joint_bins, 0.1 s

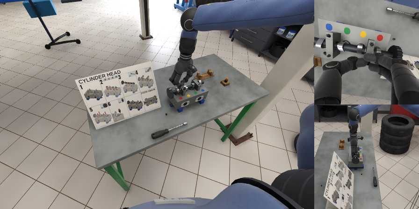R joints 106 46 -113 107 -76 7 39, 741 -299 975, 0 0 -100, -35 94 0, 0, tips 0 -9 158, 15 2 157, -15 16 161. Torso joints 729. Base. Head -12 49. Camera 132 -24 1541, 64 -13 -76, -21 -98 0

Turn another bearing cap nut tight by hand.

126 128 131 128 126 127 165 1 128 128 128 128 128 128 128 128 128 128 128 128 128 128 128
